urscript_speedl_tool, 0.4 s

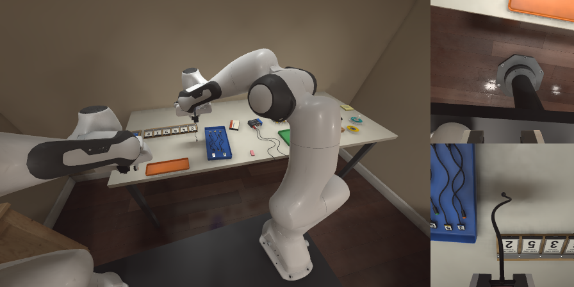R -121 516 779, -3 99 15, -98 0 -20, 17. L -350 516 398, 0 100 0, 93 0 36, 30. Camera 720, 0 68 73, 100 0 0

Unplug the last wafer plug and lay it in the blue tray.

speedl(in_tool([0.060, -0.215, -0.037, 0.01, 0.01, 0.15]), a=5) # right
rq_move(255) # right
speedl(in_tool([0.000, -0.001, 0.000, 0.00, 0.00, 0.00]), a=5) # left
rq_move(159) # left
